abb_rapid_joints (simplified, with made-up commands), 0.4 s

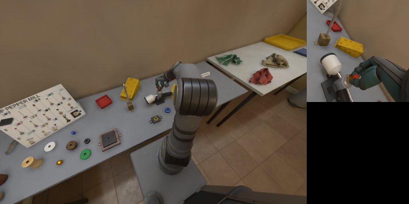R joints 34 6 2 112 42 46 -79, 452 -140 143, 0 0 -100, 94 35 0, 6, tips 13 28 104, 20 46 105, 5 47 106. Torso joints 354. Base. Head -26 52. Camera 8 125 638, 56 -27 -79, -44 -90 0
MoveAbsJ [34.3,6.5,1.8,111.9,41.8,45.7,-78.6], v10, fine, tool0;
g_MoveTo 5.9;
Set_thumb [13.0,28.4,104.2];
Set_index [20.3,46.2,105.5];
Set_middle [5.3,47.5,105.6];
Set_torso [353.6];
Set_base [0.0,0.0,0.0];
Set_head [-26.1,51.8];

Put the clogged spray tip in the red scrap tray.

MoveAbsJ [33.9,4.0,1.3,108.3,38.4,50.5,-73.5], v100, fine, tool0;
g_MoveTo 0.0;
Set_thumb [14.0,39.5,101.1];
Set_index [18.3,39.9,103.3];
Set_middle [4.5,41.3,102.3];
Set_head [-25.9,51.8];
